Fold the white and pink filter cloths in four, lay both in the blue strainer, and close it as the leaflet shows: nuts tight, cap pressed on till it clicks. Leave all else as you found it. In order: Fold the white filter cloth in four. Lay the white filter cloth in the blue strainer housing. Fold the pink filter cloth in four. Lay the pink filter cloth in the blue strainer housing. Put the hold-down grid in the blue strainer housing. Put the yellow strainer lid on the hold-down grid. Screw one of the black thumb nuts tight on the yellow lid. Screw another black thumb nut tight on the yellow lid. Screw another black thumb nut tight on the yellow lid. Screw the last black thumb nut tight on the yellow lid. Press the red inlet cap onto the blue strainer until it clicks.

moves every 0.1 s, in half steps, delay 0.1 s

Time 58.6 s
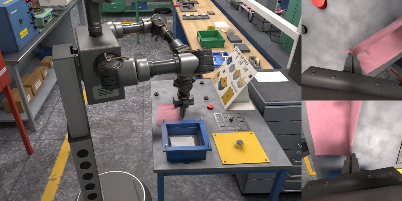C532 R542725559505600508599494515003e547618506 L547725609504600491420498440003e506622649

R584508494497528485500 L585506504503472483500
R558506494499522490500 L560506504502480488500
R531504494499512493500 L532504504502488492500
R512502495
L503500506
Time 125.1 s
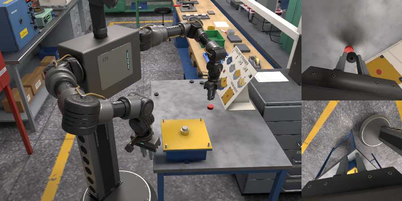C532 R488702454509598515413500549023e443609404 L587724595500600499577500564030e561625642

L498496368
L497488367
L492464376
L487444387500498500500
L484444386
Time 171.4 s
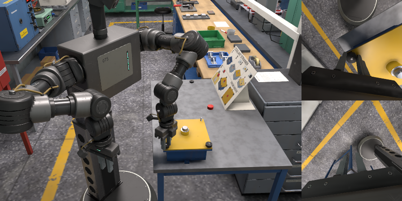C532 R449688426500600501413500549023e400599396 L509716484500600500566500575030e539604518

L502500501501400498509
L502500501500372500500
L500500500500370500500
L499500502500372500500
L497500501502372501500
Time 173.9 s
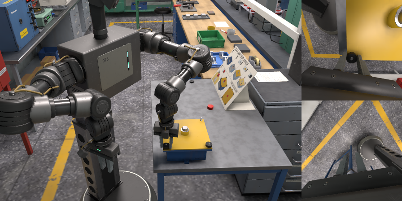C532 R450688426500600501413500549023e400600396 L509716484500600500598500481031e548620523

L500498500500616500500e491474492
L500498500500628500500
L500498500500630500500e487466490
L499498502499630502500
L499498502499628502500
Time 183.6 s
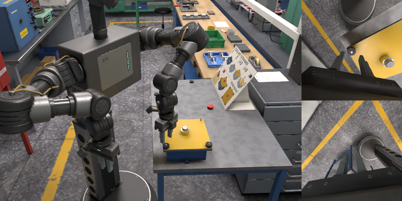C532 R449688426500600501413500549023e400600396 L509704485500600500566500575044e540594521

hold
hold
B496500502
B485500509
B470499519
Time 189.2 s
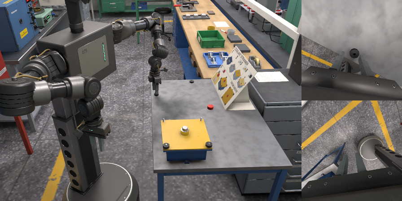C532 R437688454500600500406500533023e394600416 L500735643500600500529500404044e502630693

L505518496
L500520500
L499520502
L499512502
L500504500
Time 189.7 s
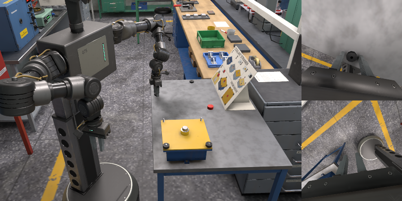C532 R437688454500600500406500533023e394600416 L501740642500600500525500403044e504632691

hold
L500500500500500500476
hold
hold
hold
hold
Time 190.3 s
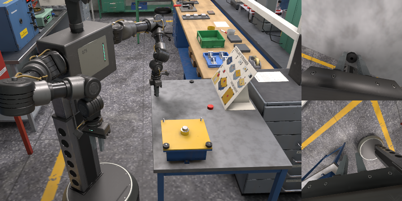C532 R437688454500600500406500533023e394600416 L501740642500600500525500403030e504632691

hold
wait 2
L508484482500488500500
L516466459500476500500
L528442431500462500500
L534432411502452501500
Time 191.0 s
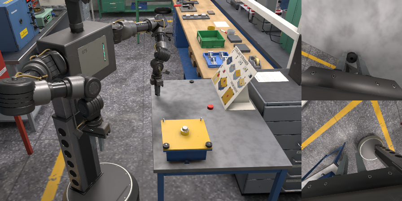C532 R437688454500600500406500533023e394600416 L504734635500600499540499408030e509630687

L539438394502444501500
L540454380502440501500
L536474371500440500500
L532488365500440500500
L525492362500438500500
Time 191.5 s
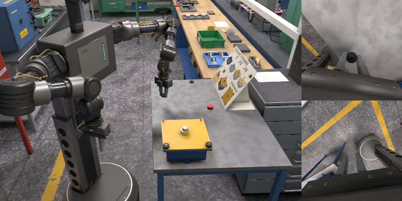C532 R437688454500600500406500533023e394600416 L513724605500600500579500439030e528627656

L517484363500440500500
L509472365498440499500
L504462367498440499500e518474370
Re498500499 L498454368498440499500e507450364
L496448369500440500500e498444368
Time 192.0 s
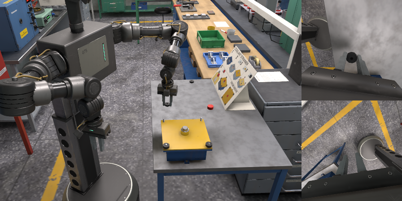C532 R437688454500600500406500533023e394600416 L516716571500600500599500488030e535622622

L491436378500440500500e487442380
L485430384500438500500e480434392
L480446388498442499500e474450396
L477474393500448500500e472484402
L480492413499460502500e475504422
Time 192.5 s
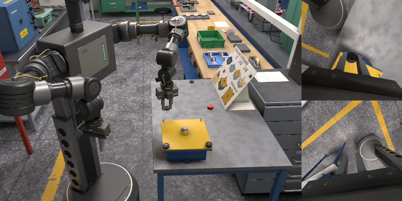C532 R437688454500600500406500533023e394600416 L512703541500600500593500537030e530610593

L484498438497472501500
L493504471498486499500
L498508492
hold
L501504503
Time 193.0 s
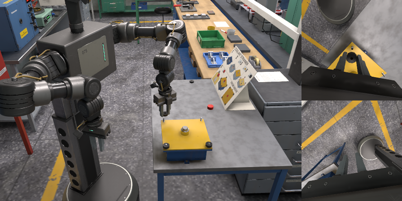C532 R437688454500600500406500533023e394600416 L510704533500600500587500549030e527611586

hold
hold
hold
L492508509500478500500
L487518518500458500500
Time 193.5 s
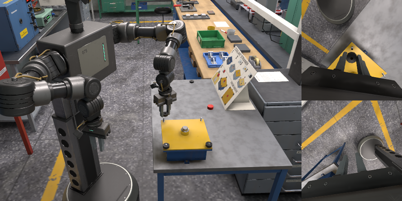C532 R437688454500600500406500533023e394600416 L510705533500600500585500553030e528612586

L489524515500452500500
L497522505500462500500
L499520502502478501500
L500516500
L500512500500498500500
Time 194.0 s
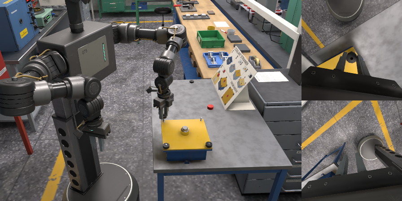C532 R437688454500600500406500533023e394600416 L508710535500600501567500574030e528618587

L500510500
hold
hold
hold
L500510500
L500518500500508500500
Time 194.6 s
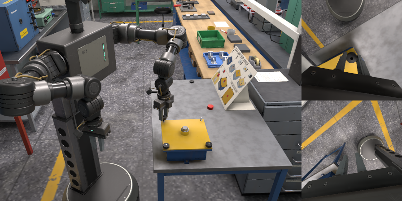C532 R437688454500600500406500533023e394600416 L508712535500600500567500574030e528619587

L499518502500550500500e498498495
L500510500500596500500e498482492
L502504501500622500500e496474491
L502502501500628500500
L502502501500628500500
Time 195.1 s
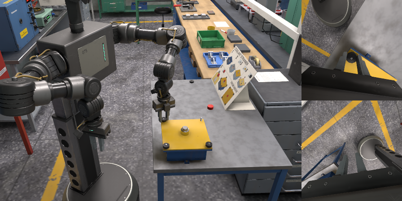C532 R437688454500600500406500533023e394600416 L508715535500600500599500517030e527616585

L502502501500626500500
L502502501500628500500e492472489
L502502501500628500500
L500502500500628500500
L500502500500628500500e491474488
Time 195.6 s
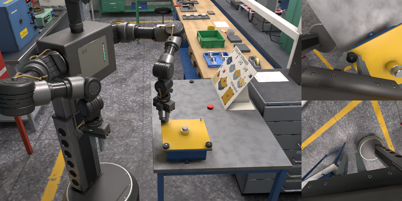C532 R437688454500600500406500533023e394600416 L509715535500600500559500419030e526611582

L500502500502630501500
L500502500502628501500
L500502500502628501500e495490493
L500502500502628501500
L500502500502628501500e499500497
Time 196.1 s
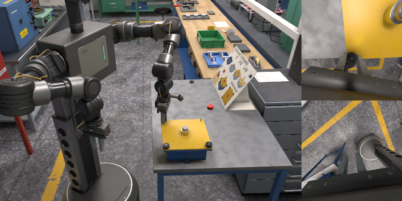C532 R437688454500600500406500533023e394600416 L509715535500600500452500412030e524606579

L500502500502626501500
L499502502502628501500e502506501
L499502502502628501500
L499502502502628501500e497498496
L499502502500630500500e500502500
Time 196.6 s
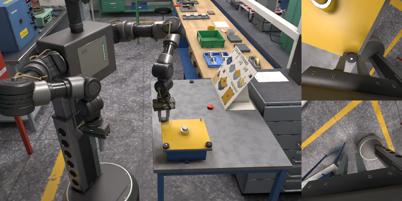C532 R437688454500600500406500533023e394600416 L508715535500600500400500505030e523605579

L499502502500628500500
L499502502502628501500e502506501
L499502502502630501500
L499502502502628501500e504504505
L499502502502628501500
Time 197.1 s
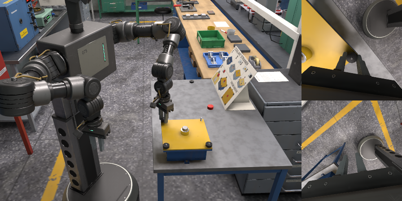C532 R437688454500600500406500533023e394600416 L508715535500600500461500592030e523605579

L501502503502620501500
L501502503502580501500
L499502502502532501500
hold
hold
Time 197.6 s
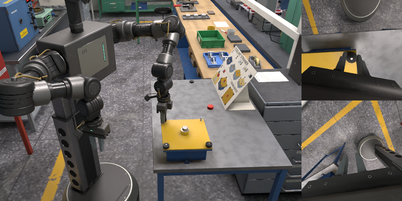C532 R437688454500600500406500533023e394600416 L508715535500600500529500596030e523604578

hold
L502502501502450501510
L502502501500400500509
L502502501500372500500
L502500501500370500500
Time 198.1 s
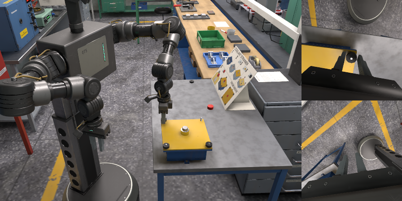C532 R437688454500600500406500533023e394600416 L508715535500600500486500599039e524607580

L500500500500370500500
L500500500500370500500
L498500499500372500500
L500500500500372500500e505520507
L500500500500372500500
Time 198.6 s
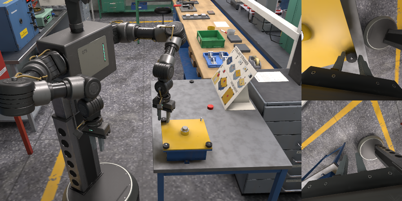C532 R437688454500600500406500533023e394600416 L508715535500600500404500529039e527614584

L500500500501372498500
L500500500501372498500
L500500500500372500500
L500500500500372500500
Re500502500 L500500500500370500500e501514503
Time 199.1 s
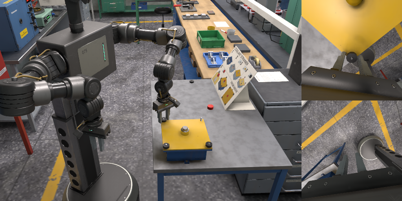C532 R437688454500600500406500533023e394600416 L508715535500600500432500426039e528621586

L500500500501372498500e500496496
L500500500501372498500
Re498500499 L498500499500374500500e499496497
L497500501500372500500e500498500
L500498500500372500500e502500501
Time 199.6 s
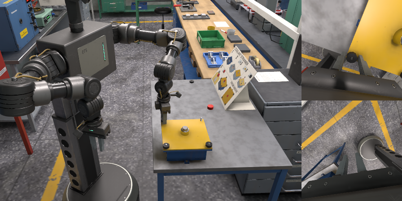C532 R437688454500600500406500533023e394600416 L508716535500600500537500407039e528621586

Re500500500 L499500502500372500500e500498500
L502500501500372500500
L500500500501372498496e501506498
Re500500500 L498500499500372500500e500504500
Re500500500 L500500500500390500461e498486495
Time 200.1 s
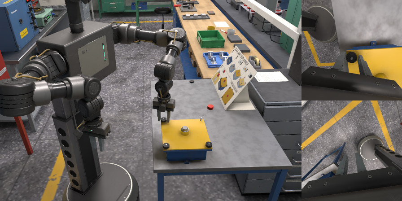C532 R437688454500600500406500533023e394600416 L508716535500600500600500494035e528622586

L499500502500472500500
L499500502500562500490e494476490
L499500502500616500500
L499500502500630500500
L499500502502630501500e494474490
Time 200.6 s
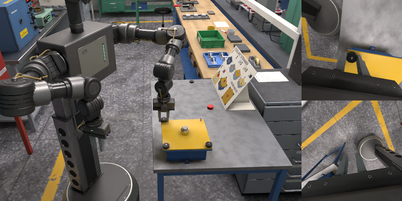C532 R437688454500600500406500533023e394600416 L508715535500600500596500474030e527616584

L501500503500628500500
L501500503500626500500e492470489
L501500503500628500500
L501500503500628500500
L502500501500628500500e488474484
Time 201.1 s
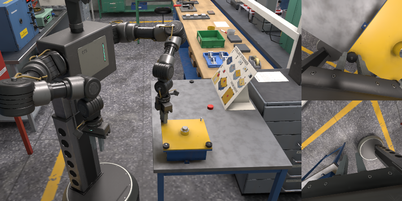C532 R437688454500600500406500533023e394600416 L508716535500600500517500402030e525610582

L502500501500628500500
L500500500500628500500e493484492
L500500500500628500500
L500500500502628501500e502504501
L500500500500630500500
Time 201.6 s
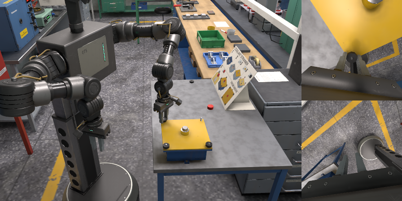C532 R437688454500600500406500533023e394600416 L508716535500600500419500441030e524606579

L500500500500628500500e500498500
L500500500500628500500e500500500
L500500500500630500500
L500500500502630501500e502506501
L500500500502626501500
